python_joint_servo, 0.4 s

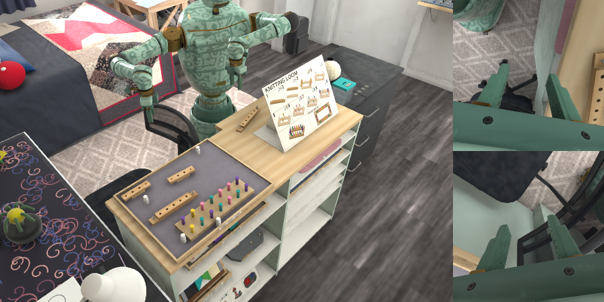R joints 80 76 -56 98 133 -129 -4, 470 -470 100, 0 1 -100, -94 34 0, 50. L joints 124 10 -103 112 133 -89 49, 386 -10 97, 0 1 -100, 96 27 0, 49. Torso joints 234. Base. Camera 1804 -649 1050, -69 28 -67, 39 92 -2
right.servo_j([1.404, 1.331, -0.975, 1.709, 2.322, -2.250, -0.070])
right.gripper.move(0.050)
left.servo_j([2.161, 0.183, -1.792, 1.951, 2.327, -1.561, 0.851])
left.gripper.move(0.049)
torso.move(0.234)
base.move(0.000, 0.000, 0.000)

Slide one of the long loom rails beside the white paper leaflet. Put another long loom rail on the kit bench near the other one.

right.servo_j([1.404, 1.329, -0.976, 1.708, 2.322, -2.251, -0.068])
left.servo_j([2.160, 0.184, -1.793, 1.951, 2.326, -1.561, 0.849])
base.move(0.048, -0.050, 0.094)
